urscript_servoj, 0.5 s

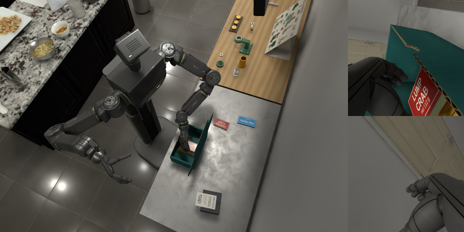R joints 100 117 -62 131 -85 46 -75, 387 -398 624, 71 68 -20, 66 -74 -15, 81, tips 13 -10 103, 18 89 104, 3 90 105, -11 90 102, -24 88 86. L joints 59 23 -114 110 -8 -53 40, 399 -42 86, 57 8 -82, -20 98 -5, 70, tips 13 2 105, 17 -80 105, 3 -81 105, -11 -81 102, -23 -81 89. Torso joints 914. Base. Camera 730 -412 1549, -33 29 -90, 78 62 -9
servoj([1.7489, 2.0476, -1.0890, 2.2802, -1.4796, 0.8075, -1.3131]) # right
rq_move(0) # right
set_thumb([0.013, -0.010, 0.103]) # right
set_index([0.018, 0.089, 0.104]) # right
set_middle([0.003, 0.090, 0.105]) # right
set_ring([-0.011, 0.090, 0.102]) # right
set_little([-0.024, 0.088, 0.086]) # right
servoj([1.0321, 0.4096, -1.9964, 1.9133, -0.1455, -0.9223, 0.7036]) # left
rq_move(34) # left
set_thumb([0.013, 0.002, 0.105]) # left
set_index([0.017, -0.080, 0.105]) # left
set_middle([0.003, -0.081, 0.105]) # left
set_ring([-0.011, -0.081, 0.102]) # left
set_little([-0.023, -0.081, 0.089]) # left
set_torso([0.914])
set_base([0.000, 0.000, 0.0000])

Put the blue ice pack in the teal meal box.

servoj([1.7493, 2.0475, -1.0856, 2.2823, -1.4800, 0.8102, -1.3102]) # right
servoj([1.1214, 0.7535, -2.0368, 2.3086, -0.2289, -0.9880, 0.7040]) # left
rq_move(33) # left
set_index([0.017, -0.081, 0.105]) # left
set_ring([-0.010, -0.081, 0.102]) # left
set_little([-0.023, -0.081, 0.090]) # left
set_base([0.000, 0.000, 0.0001])
